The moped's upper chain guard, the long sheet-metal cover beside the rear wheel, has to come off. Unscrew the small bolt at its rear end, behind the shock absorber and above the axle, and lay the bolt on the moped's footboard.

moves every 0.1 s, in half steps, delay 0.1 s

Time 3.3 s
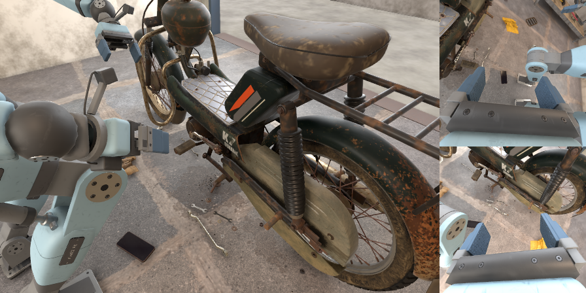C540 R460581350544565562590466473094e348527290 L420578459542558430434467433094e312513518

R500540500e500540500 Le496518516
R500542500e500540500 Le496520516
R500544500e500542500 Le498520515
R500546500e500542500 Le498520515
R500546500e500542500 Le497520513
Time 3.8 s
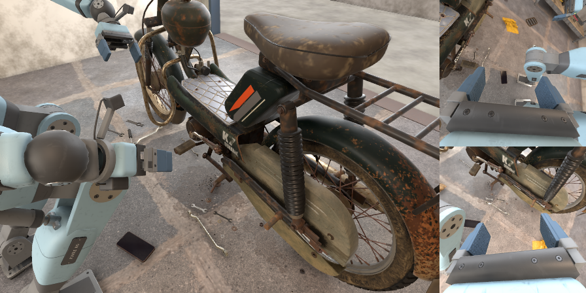C540 R460592350544565562590466473094e348538290 L421578459542558430434467433094e312518523

R500544500e500542500 Le497520513
R500544500e500542500 Le497520513
R500542500e500540500 Le497522513
R500540500e500540500 Le497520511
R500538500e498540501 Le499520511
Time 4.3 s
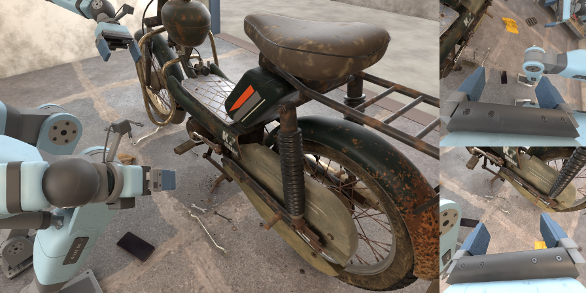C540 R460604350544565562590466473094e348549290 L421578459542557430434467433094e311524526

R500538500e498540501 Le499520511
R500538500e500540500 Le499520511
R499538498e499540498 Le499520511
R499536498e498540499 Le499522511
R500532500e498540501 Le499522511
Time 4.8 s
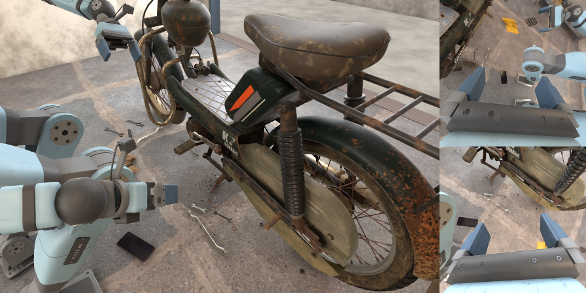C540 R460614349544565562590466473094e348560290 L421578459542557430434467433094e311530529

R500530500e498536501 Le500520508
R500528500e500530500 Le500516506
R500524500e500524500 L500502500e499512504
R501520502e500520500 Le501510504
R500518500e500518500 Le501510504
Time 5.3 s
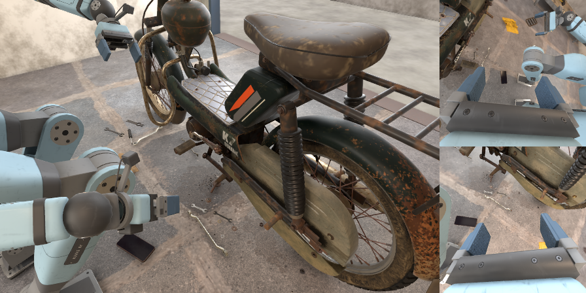C540 R460622350544565562590466473094e348568290 L420578459542557430434467433094e311534531

R500514500e500514500
R500510500e500510500 L500502500
R500506500
R500504500
hold
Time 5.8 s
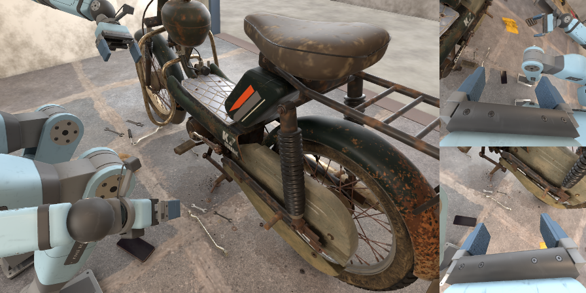C540 R460624349544565562590466473094e348570290 L421578459542557430434467433094e311535531

hold
hold
R508502498497498497487
R518506497493498491473
R534510495490496486500
R547514491486494479484
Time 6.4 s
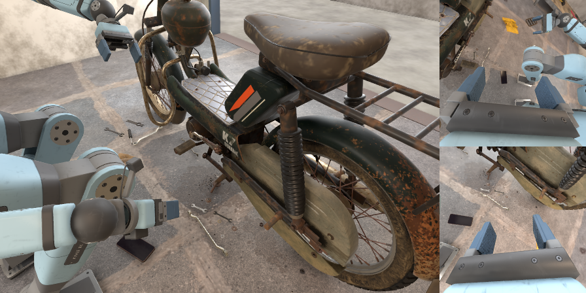C540 R464626349546565560588459476067e350572290 L420578459542557430434467433094e311535531

R567518487479492469500
R581522485475490461487
R595524484471488456500
R603526483466488453500
R608526484465488450500
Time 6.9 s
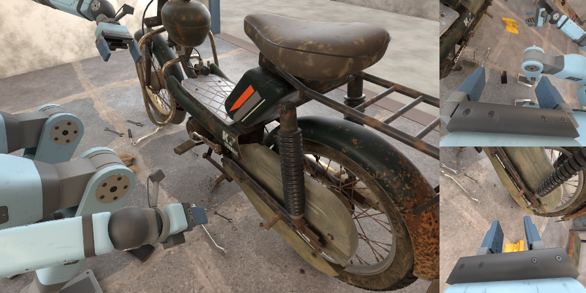C540 R490632345566557549564423502040e367580288 L421578459542557430434467433094e311535531

R606524485464486448500
R606522487463486448500
R607522489462486446500
R606522493462486446500
R604522493460484447500
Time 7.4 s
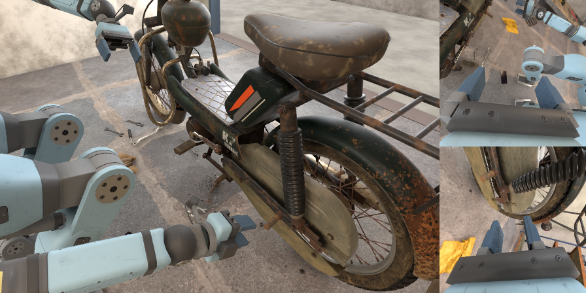C540 R520639342584534543517409538040e395584282 L421578459542557430434467433094e311535531

R605520497460482445500
R604518500458482445500
R599516503458482447500
R589516506462480453500
R576512505465482458500
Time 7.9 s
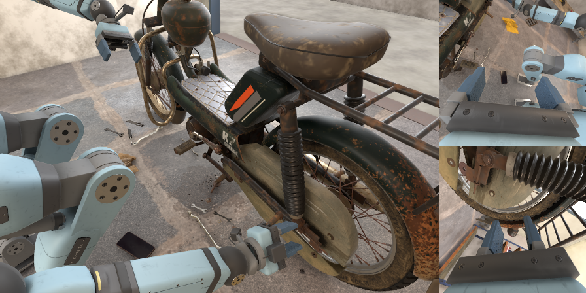C540 R544643343586510550470431566040e428584285 L421578459542557430434467433094e311535531

R564510507471484464500
R552508508476488474500
R541506507482490480500
R526504505488494487500
R516504504492496494500
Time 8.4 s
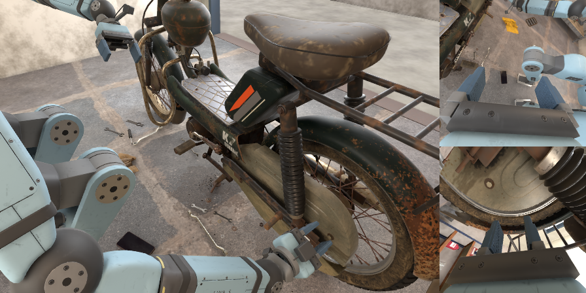C540 R558645345581500558448456573040e445582295 L421578459542557430434467433094e311535531

R507502502497498497500
hold
hold
hold
R500504500e494508502 L500504500
R500518500e496522501 L500518500e500518500
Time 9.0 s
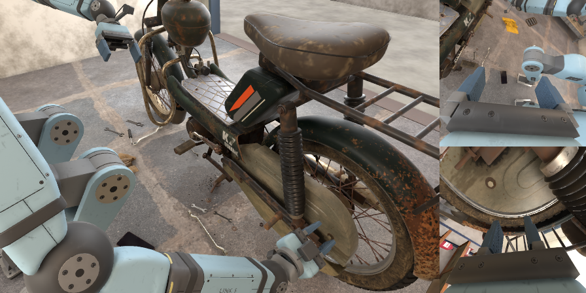C540 R559645345581500559447457573040e446582296 L421578459542557430434467433094e311535531

R500534500e498536501 L500534500e500534500
R500546500e501542504 L500546500e499544498
R500554500e505544511 L500552500e499548498
R500550500e504542507 L500550500e499546498
R500542500e500542500 L500542500e500542500
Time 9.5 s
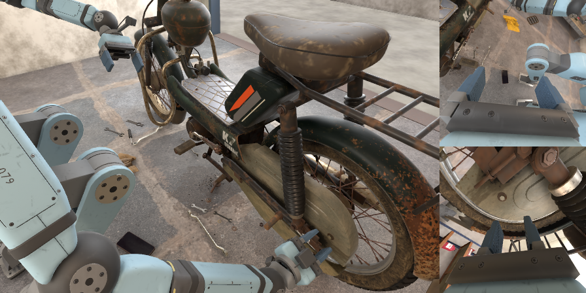C540 R559657345581500559447457573040e447593298 L420590459542557430434467433094e311547531

R500536500e496540495 L500534500e501538502
R500528500e492538488 L500526500e501532504
Le501518502
hold
hold
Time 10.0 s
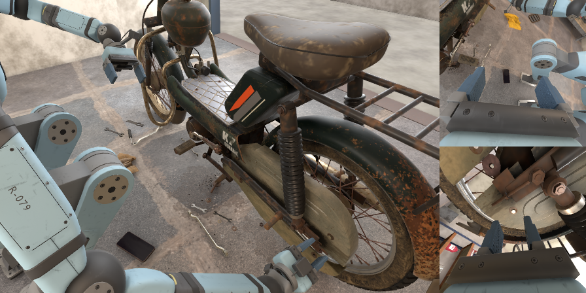C540 R559663345581500559447457573040e446601296 L421596459542557430434467433094e311553531

hold
hold
R502500501516500512478
R505500505532500524500
R513500511547500535500
